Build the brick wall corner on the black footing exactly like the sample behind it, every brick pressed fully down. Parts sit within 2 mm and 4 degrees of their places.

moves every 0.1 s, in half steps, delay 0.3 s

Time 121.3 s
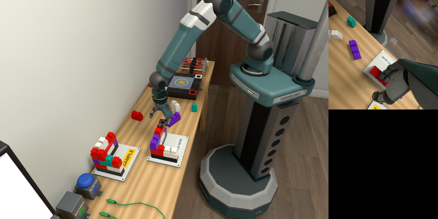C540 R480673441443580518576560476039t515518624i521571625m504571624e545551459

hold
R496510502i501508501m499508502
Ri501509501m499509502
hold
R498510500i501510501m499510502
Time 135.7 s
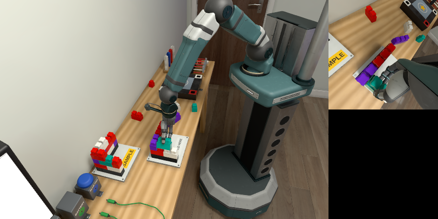C540 R490683417482579442523561576026t516524624i521564625m504564625e544555451

R492472476t499500500i500505500m500504500
R494486482500500500500
R496490492
R500482502i499498500m500497500
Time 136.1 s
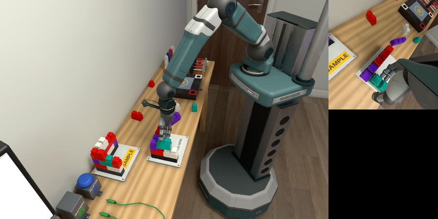C540 R488676414482580443524560576048t516517624i521580625m504580625e547552451

R500470502i499497500m500496500
R496472486
R491488470i500498500
R492512474
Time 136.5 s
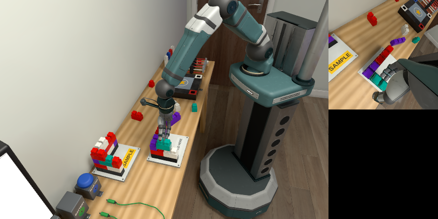C540 R488672413482580443524560576044t515518624i521578625m504577625e548551452

R496526488
R500520498
Rm500502501
Ri501505501m500504501
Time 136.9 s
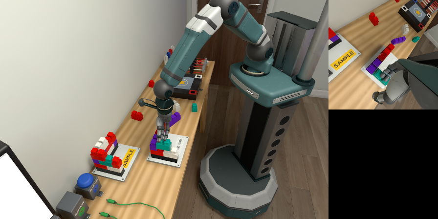C540 R486672409482580443524560576042t515518624i521574625m504575625e548552450

Ri501506501m500505501
R500508500i501507501m500506502
R500510500i501508501m500507502
R500520504m500508502
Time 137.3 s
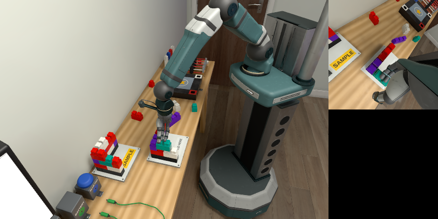C540 R486673409482580443524560576038t515518624i521571624m504571624e547553450

R502530506i501509501
R500538504i500511502m500510503
R498542498i500515503m500514504
R498538496i501518503m500518505
R500530496i501520503m499519505
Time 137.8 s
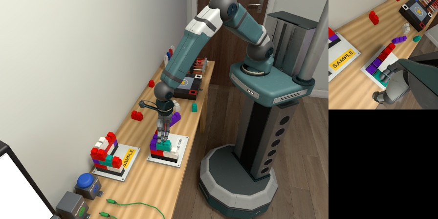C540 R487674409482580443524560576034t515518624i521567623m504567622e546554449

Ri501520502m499519504
Ri501521501m499520504
R500518500t500496500i501526500m499525503
R500496506500502500500t500495500i502529500m499528503
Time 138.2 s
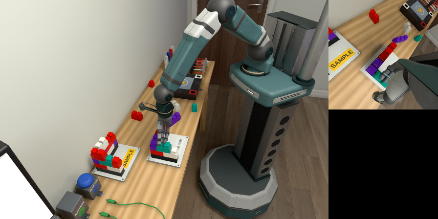C540 R486676409482580443524560576036t515518624i521568625m505569624e546555449

R500472522500506500500i502530499m499529502
R497466566498516502500i502525498m499524501
R490468604496526506500i500501499m500502499
R488478626494534510500i499485501m501486499
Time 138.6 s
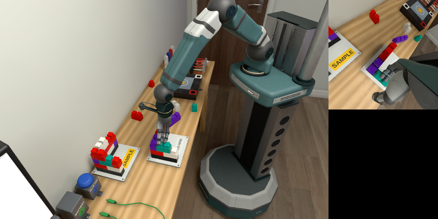C540 R486674410481580443525560576053t515515624i521582626m504583626e547553451

R488490630494536512500i499482501m501482499
R488496628494538514500
R490500628492540518500i499495500m500494500
R490502630492542520500
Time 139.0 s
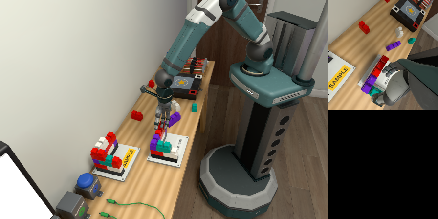C540 R484668432466577446536564568061t515513624i522589625m504590626e550544464

R488502632494542520500
R486502632494542520500i500499500
R486502630494542518500
R486502632496544514500
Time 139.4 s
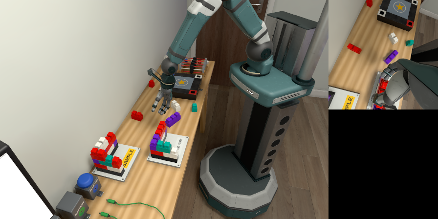C540 R480668459441568456545573552053t515513624i521581625m504581626e552540476

R486502632496544510500
R484502634496542504500
R484500634496542498500
R482500634494542490500
